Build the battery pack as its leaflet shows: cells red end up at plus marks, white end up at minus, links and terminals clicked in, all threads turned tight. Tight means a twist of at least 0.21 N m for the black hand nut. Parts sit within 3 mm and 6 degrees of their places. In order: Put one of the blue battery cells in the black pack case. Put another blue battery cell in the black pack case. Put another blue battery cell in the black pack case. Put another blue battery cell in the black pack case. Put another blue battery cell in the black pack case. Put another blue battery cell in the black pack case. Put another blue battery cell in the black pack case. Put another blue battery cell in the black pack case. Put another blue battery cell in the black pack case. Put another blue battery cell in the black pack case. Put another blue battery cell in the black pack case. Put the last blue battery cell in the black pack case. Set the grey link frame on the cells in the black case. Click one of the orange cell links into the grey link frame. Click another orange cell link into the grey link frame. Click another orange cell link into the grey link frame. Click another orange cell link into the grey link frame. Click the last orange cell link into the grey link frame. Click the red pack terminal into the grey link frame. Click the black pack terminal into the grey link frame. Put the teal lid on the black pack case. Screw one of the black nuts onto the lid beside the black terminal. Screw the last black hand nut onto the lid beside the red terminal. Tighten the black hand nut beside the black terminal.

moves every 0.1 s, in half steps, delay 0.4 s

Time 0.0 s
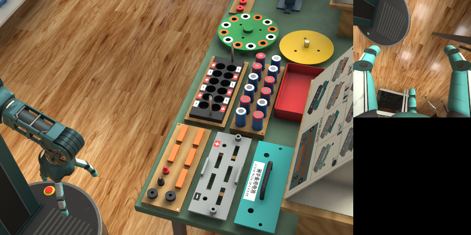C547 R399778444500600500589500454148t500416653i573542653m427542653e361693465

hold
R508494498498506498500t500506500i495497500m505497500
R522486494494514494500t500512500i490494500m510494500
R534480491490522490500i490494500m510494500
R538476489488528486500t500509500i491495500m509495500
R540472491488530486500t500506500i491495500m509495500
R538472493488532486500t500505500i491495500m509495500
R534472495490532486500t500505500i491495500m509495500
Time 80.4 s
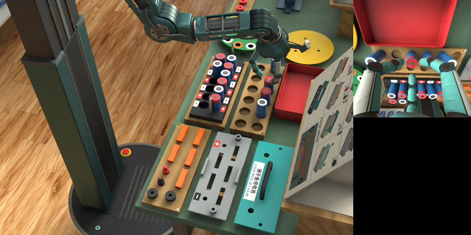C547 R553752524499600500426499433041t500471652i525514652m475515653e474695521

R500524500
R500528500
R500526500
R500516500
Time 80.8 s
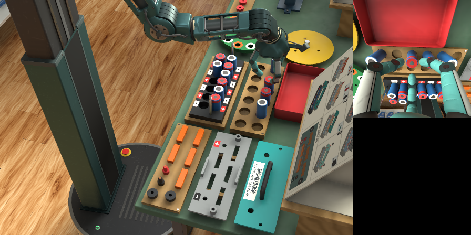C547 R552752524500600500426500433041t500471652i525514652m475515653e474695521

hold
hold
Rt500502501i498499500m503498500
Rt500504501i496497500m505497500
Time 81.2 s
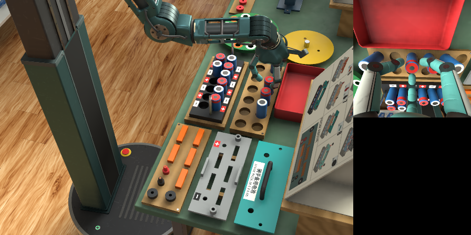C547 R552758524500600500426500433041t500471652i525514652m475515653e474695521

Rt500504500
Rt500506500i496497500m505497500
Rt500506500i496497500m505497500
Rt500505500i496497500m505497500
Rt500503498i496498498m505497498
Rt500509495i488493494m512493493
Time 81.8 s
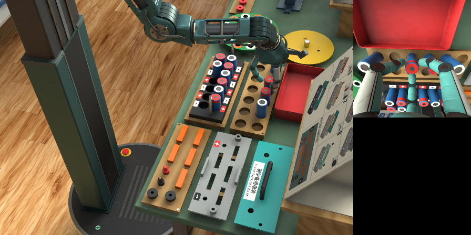C547 R552758524500600500426500433032t500475653i521512653m479512653e474695521

Rt500515492i481489489m519489488
Rt500517492i480488488m521488487
R500496500m520488489
R500480500i481489489
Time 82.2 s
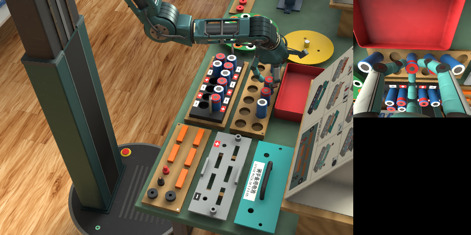C547 R552758524500600500426500433028t500477653i520511653m481511653e474695521

R500460500
R500436500
R498420499
R493422502
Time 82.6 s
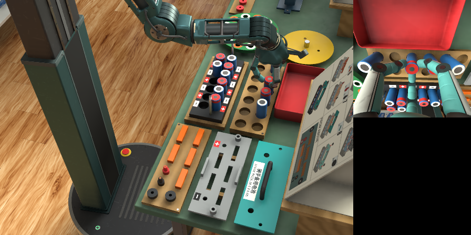C547 R552758524500600500426500433026t500478652i518511652m482510652e474695521

R484438506499502502500
R463462513499506502500
R441482519500508500500
R420494525500510500500
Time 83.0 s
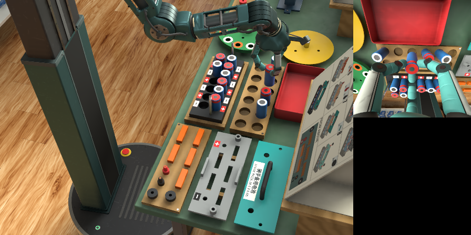C547 R552743524501600500426500433026t500478652i518511652m482510652e474695521

R409498529500512500500
R402500531499512502500
R404500531499512502500
R409500529501512502500
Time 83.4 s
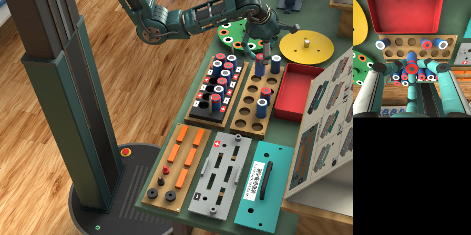C547 R543736527501600500423500436026t500478652i518511652m482510652e468698523

R418502527502510501500
R438510520500508500500
R459522512
R480532505499502502500
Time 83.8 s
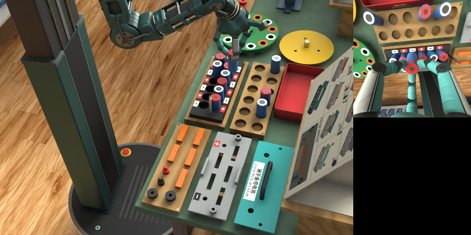C547 R522736534500600500417500444026t500478652i518511652m482510652e448703526

R495536503
R502522501
R500508500
hold
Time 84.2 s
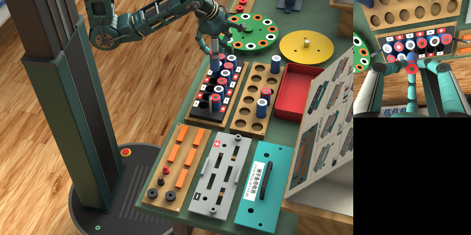C547 R510739537500600500415500448026t500478652i518511652m482510652e433703526

hold
R500508500
R500520500502500501500
R500526500
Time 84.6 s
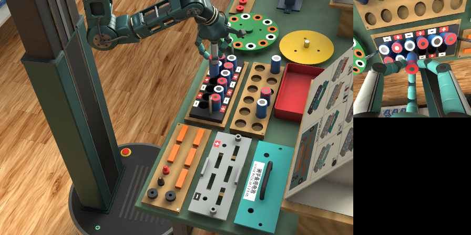C547 R510743537500600500414500448026t500478652i518511652m482510652e431703526

R500526500
R500522500
R498518499
R500514500
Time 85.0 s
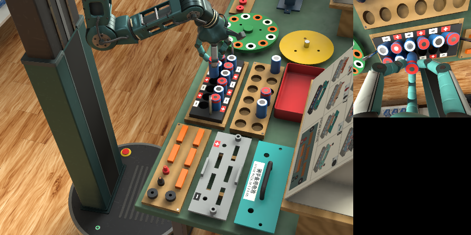C547 R510746538499600500414500448026t500478652i518511652m482510652e430703526

R500512500
R500510500
R500512500
R500514500
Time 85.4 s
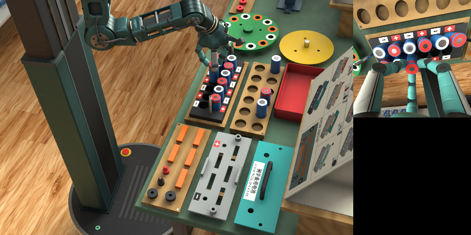C547 R509751537499600500414500448026t500478652i518511652m482510652e429703526

R500516500
R500516500
R500514500
R500508500
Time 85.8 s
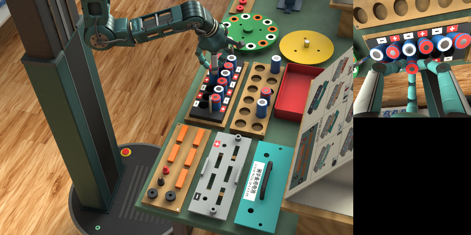C547 R509754538499600500414500448026t500478652i518511652m482510652e429703526

R500506500i482488490m519488489
Ri482488490m519488489
Ri482488490m519487489
Ri482488490m519487489
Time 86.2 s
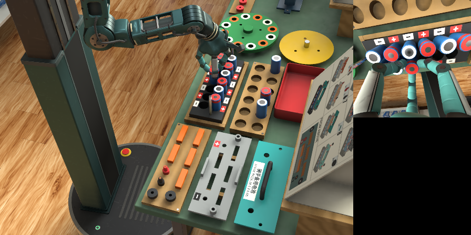C547 R510757538500600500414500448026t500478652i518511652m482510652e429703526

Ri482488490m519487489
Rt500512495i486491493m515490492
Rt500504499i495497498m505497498
Rt500499500i501500500m499500500
Rt500499500
Rt500498500i501501500m499501500
Rt500498499i502501499m498501499
Rt500498499
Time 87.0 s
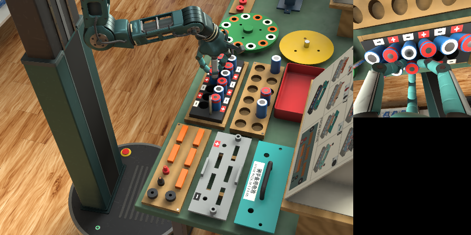C547 R510758538500600500414500448027t500477652i519511652m481511653e429703526

Ri502501500
R498498499t500499500
R498482499
R501466498t500497500i502501500m497502500
R508464492i502501500
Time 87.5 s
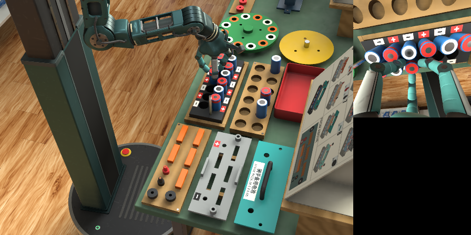C547 R510758538500600500414500448033t500475652i521512652m479512652e429703526

R518470480500498500500i502501500
R536484460500494500500t500499501m498501501
R553498442500490500500
R566504429500490500500i501501500
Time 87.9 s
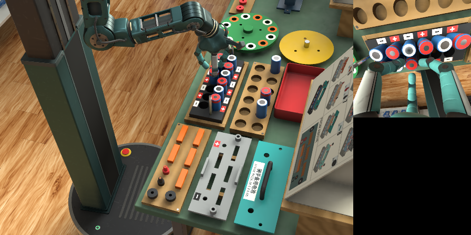C547 R510753537500600500414500448037t500473652i523513652m477513652e429703526

R569504424498490499500
R570504422498488499500
R567504423500488500500
R567502425500490500500
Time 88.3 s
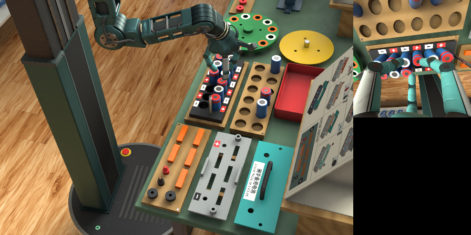C547 R519750527500600501417500444041t500471653i524514652m475515653e437703526

R564502428498490499500
R551502444498492499500
R534502462498494499500
R516500480
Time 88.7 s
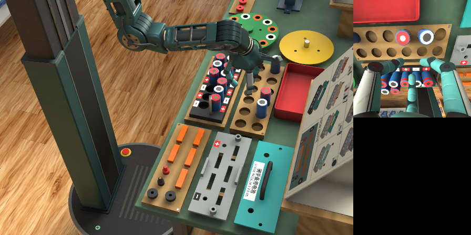C547 R534751511500600501422500437042t500471653i525514652m475515653e455701521

hold
hold
R499500502500500500500
hold
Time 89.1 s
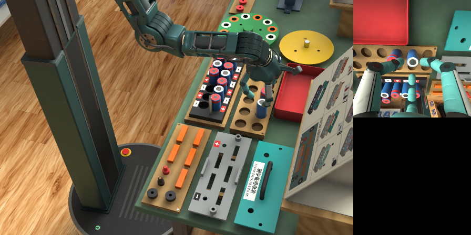C547 R543752500500600500426500433042t500471653i525514652m475515653e469697514

R502502501
R500512500
R500522500
R500528500
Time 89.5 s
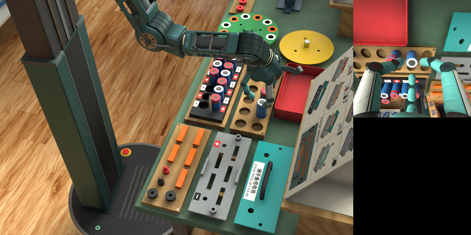C547 R543752499500600500426500433042t500471653i525514652m475515653e470696513

R499526502
R502516501
hold
R500500500
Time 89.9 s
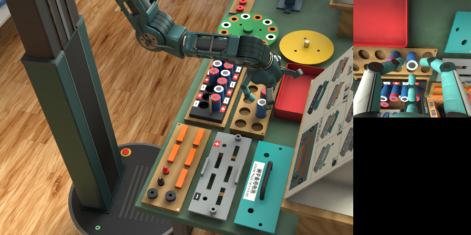C547 R544755499500600500426500433042t500471653i525514652m475515653e470696513

Rt500503500i498499501m503498500
Rt500505500i496498501m505497500
Rt500505500i496498500
Rt500505500i495497500m505497500
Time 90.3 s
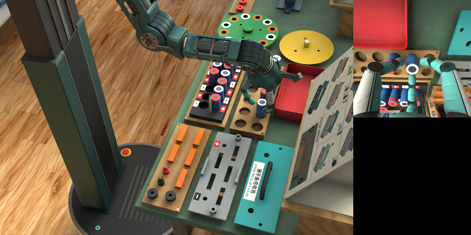C547 R544758499500600500426500433042t500471653i525514652m475515653e470696513

Rt500505500i495497500m505497500
Rt500505500i495497500m505497500
Rt500503499i496498498m504497498
Rt500509496i488493494m512493494
